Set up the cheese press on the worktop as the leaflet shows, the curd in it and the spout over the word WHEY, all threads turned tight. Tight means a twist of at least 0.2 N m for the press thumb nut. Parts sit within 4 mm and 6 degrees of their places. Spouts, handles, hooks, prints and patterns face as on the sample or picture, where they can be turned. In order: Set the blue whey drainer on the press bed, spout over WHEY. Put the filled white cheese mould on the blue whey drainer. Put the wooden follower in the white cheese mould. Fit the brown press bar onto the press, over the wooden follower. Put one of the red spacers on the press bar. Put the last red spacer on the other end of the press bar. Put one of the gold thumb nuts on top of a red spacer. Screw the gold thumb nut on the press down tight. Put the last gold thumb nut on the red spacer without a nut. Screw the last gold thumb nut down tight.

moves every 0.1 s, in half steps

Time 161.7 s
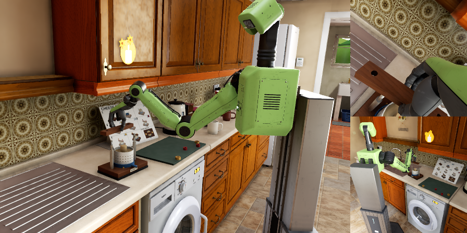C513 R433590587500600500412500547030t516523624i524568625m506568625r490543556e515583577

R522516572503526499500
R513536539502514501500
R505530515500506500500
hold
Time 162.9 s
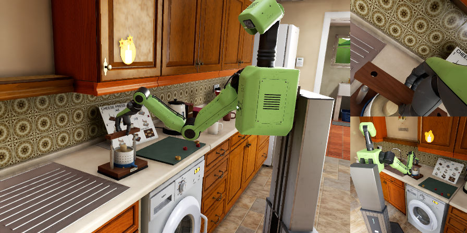C513 R437598594500600500417500556030t515524624i524568625m506568625r490543556e521587581

R501514498
R501514498
R501512498
R501508498
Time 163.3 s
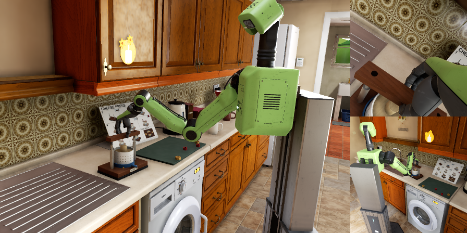C513 R437601593499600500417500556030t515524624i524568625m506568625r490543556e523589581

hold
hold
hold
R500514500
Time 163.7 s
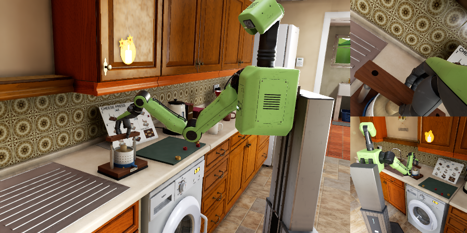C513 R437602593499600500417500556030t515524624i524568625m506568625r490543556e523589581

R499530502
R499538502
R500542500499500497500
R500532500
